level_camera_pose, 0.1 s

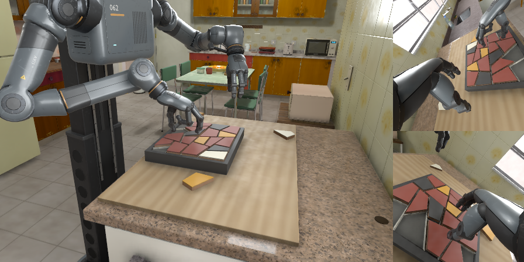R -31 319 848, 14 99 7, 97 -12 -22, 66, tips 17 6 124, 27 87 125, 6 88 125, -13 40 67. L 142 238 1027, 0 100 1, -15 -1 99, 80, tips 16 1 124, 28 -95 125, 6 -95 125, -13 -40 66. Base. Camera 414, 1 36 93, 100 -2 0
R492580462514599507597488478066t500500500i500500500m500500500r500500500 L535559507500600501485499599080t500500500i500500500m500500500r500500500 B500500500

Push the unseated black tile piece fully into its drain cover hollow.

R485579466515599507597487478066 L535559507501600501485500599080r500500499
